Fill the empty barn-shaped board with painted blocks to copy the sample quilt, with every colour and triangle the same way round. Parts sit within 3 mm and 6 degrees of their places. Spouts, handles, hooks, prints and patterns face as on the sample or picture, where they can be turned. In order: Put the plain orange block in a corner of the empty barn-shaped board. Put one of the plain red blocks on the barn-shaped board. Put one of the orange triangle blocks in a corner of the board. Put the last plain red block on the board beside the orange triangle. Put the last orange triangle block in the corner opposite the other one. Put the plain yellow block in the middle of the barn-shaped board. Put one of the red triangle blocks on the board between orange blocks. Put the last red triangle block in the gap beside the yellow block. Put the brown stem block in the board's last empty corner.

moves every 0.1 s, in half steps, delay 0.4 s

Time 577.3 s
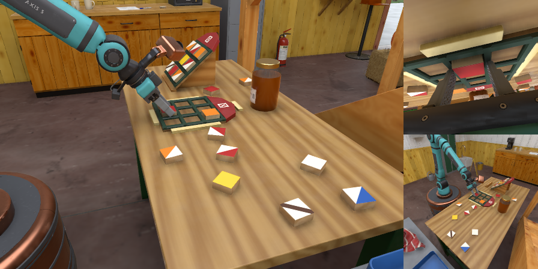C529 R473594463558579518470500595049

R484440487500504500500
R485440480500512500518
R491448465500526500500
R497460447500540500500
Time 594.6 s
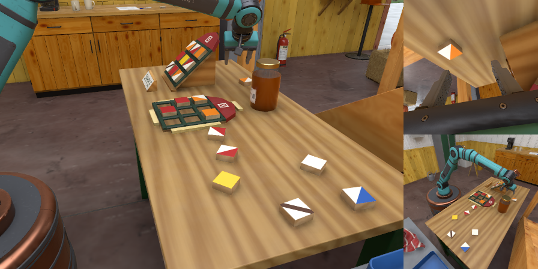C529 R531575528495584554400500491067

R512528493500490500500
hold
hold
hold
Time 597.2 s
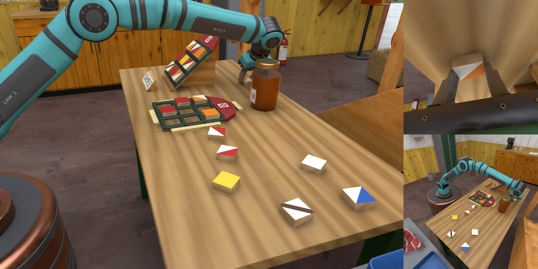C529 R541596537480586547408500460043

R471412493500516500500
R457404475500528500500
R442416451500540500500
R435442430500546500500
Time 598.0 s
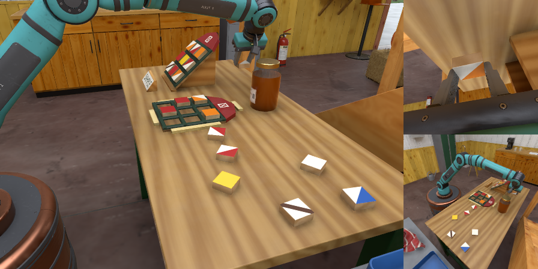C529 R534577534487586550403500475043

R427504396499554498500
R427504394500552500500
R427506396500552500500
R428506394500552500500
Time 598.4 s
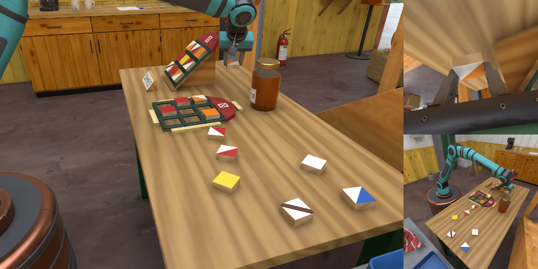C529 R524575519501585552400500503043

R428506394500554500500
R428506394500554500500
R428506392498554501500
R427508390497552499500
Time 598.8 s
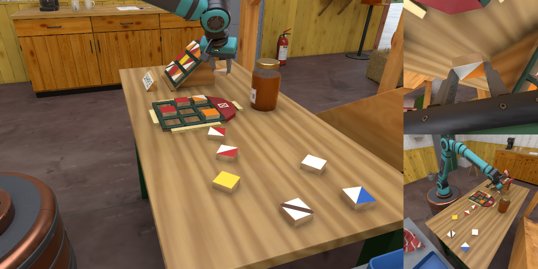C529 R513576503516585550405500531043

R425508391497552499500
R425508391499552498500
R425508391500554500500
R427508390500554500500
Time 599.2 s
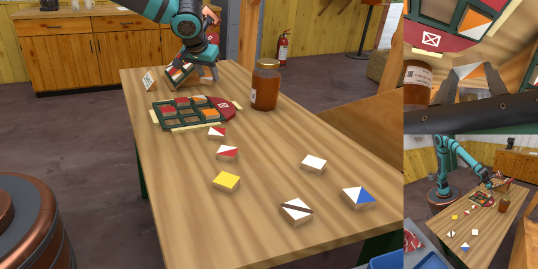C529 R502578487529585543418499557043

R427510390500554500500
R428516394498552501500
R434526402498548501500
R446534419498540501500
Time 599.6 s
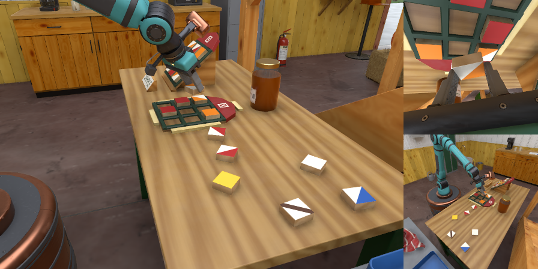C529 R491580470541585533437500578043

R463538444498528501500
R478534468
R490522487
R496510495499502498500
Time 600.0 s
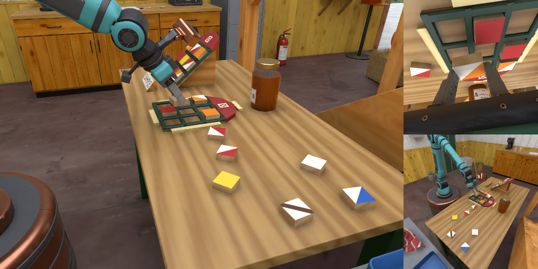C529 R480583454548585521461499592043

hold
hold
R497498499500500500500
hold
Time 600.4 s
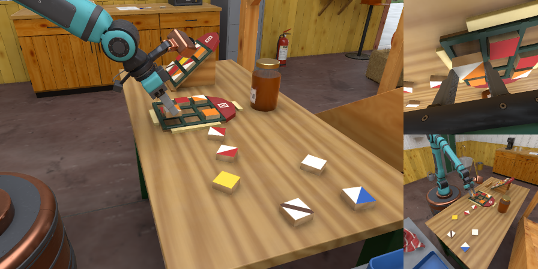C529 R477588449549586516470500595043

R497502499
R498512501
R498522501500502500500
R498530501
R497530499
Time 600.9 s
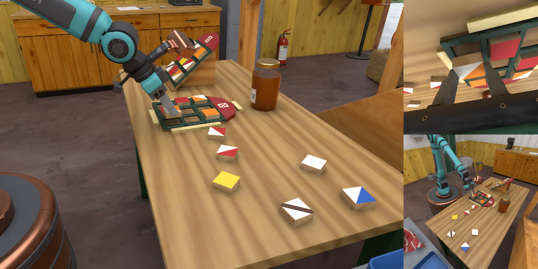C529 R477588448550585516470500595043

R497524499
R497516499
hold
R499502498500500500510
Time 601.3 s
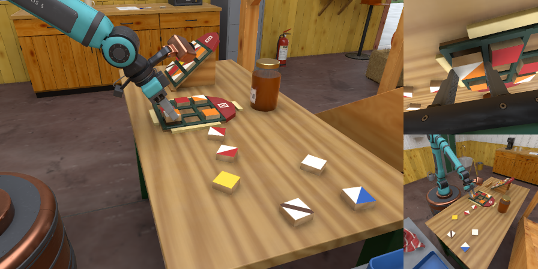C529 R477592449550585515470500596043

R499500498500500500506
hold
hold
R497492499
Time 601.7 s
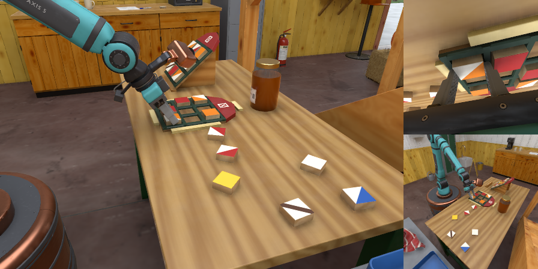C529 R477595449550585515471500596044

R490472498
R486450493
R487436484500504500500
R498436464501512497518
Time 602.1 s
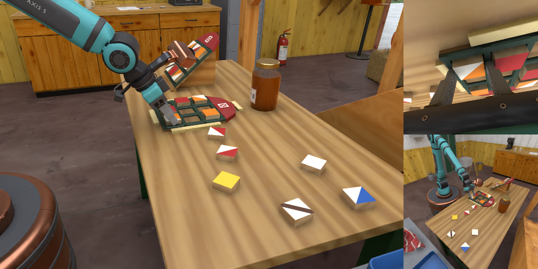C529 R477595448550585515471500596049

R518446429500526496500
R536456396502538495500
R548466373501546493500
R556476361501550493500
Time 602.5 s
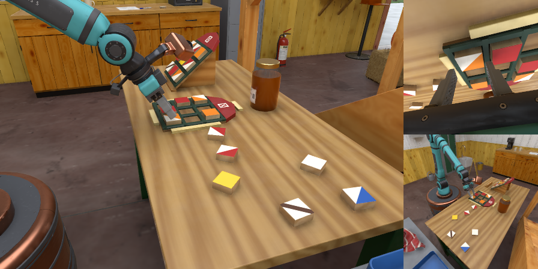C529 R475588447550585515471500596049

R560482359499552492500
R561488357499554492500
R561490357497554493500
R562494356497554493500
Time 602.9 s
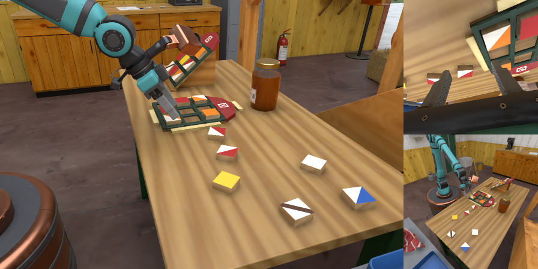C529 R481582432554584506490499600067

R562498356497554493500
R563504358495552493500
R559512368495548493500
R552520388495540493500
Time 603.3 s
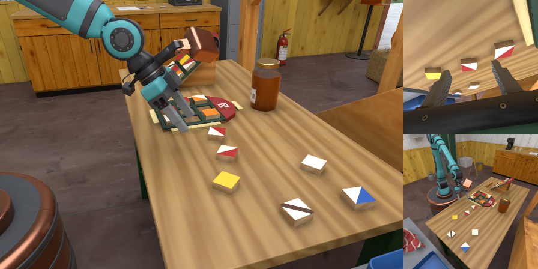C529 R490580410556582490518499598067

R541526422496528495500
R525526452
R514516477
hold
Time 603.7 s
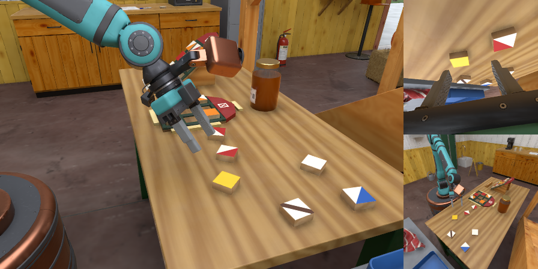C529 R500581389554580474544499590067

R501502497
hold
hold
hold
